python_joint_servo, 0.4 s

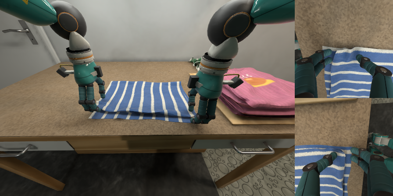R joints 88 51 -99 103 85 -62 -109, 423 -155 824, 1 -1 -100, -100 -1 -1, 33, tips 0 -26 146, 12 24 147, -12 24 147. L joints 93 50 -106 90 -83 58 56, 480 182 828, 0 0 -100, 100 0 0, 60, tips 0 39 145, 12 -38 146, -12 -38 146. Torso joints 488. Base. Head 0 37. Camera 195 0 1060, 80 0 -60, 0 -100 0
right.servo_j([1.538, 0.892, -1.735, 1.801, 1.487, -1.085, -1.908])
right.gripper.move(0.033)
right.move_thumb(0.000, -0.026, 0.146)
right.move_index(0.012, 0.024, 0.147)
right.move_middle(-0.012, 0.024, 0.147)
left.servo_j([1.618, 0.864, -1.848, 1.571, -1.455, 1.006, 0.979])
left.gripper.move(0.060)
left.move_thumb(0.000, 0.039, 0.145)
left.move_index(0.012, -0.038, 0.146)
left.move_middle(-0.012, -0.038, 0.146)
torso.move(0.488)
base.move(0.000, 0.000, 0.000)
head.move(0.001, 0.648)

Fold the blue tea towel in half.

right.servo_j([1.535, 0.896, -1.738, 1.822, 1.475, -1.083, -1.890])
right.move_index(0.012, 0.025, 0.146)
left.servo_j([1.620, 0.872, -1.852, 1.597, -1.467, 1.000, 0.999])
left.gripper.move(0.061)
left.move_thumb(0.000, 0.040, 0.145)
head.move(0.001, 0.647)
